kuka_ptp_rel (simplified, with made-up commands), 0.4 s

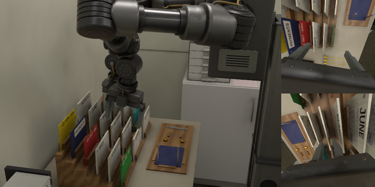R joints 90 -1 -121 84 -59 3 -95, 502 -30 197, 0 0 -100, 100 1 0, 28. L joints 101 28 -126 130 -56 -20 87, 412 196 261, 13 -7 -99, -98 14 -14, 110. Torso joints 932. Base. Camera 101 1290 830, 21 -90 -38, -98 -22 0

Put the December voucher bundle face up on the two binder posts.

R: PTP_REL {A1 -0.41, A2 -0.36, A3 -0.26, A4 -1.02, A5 0.16, A6 0.20, A7 -0.50}
L: PTP_REL {A1 -0.45, A2 0.70, A3 -0.05, A4 -0.19, A5 0.55, A6 -0.34, A7 -1.39}
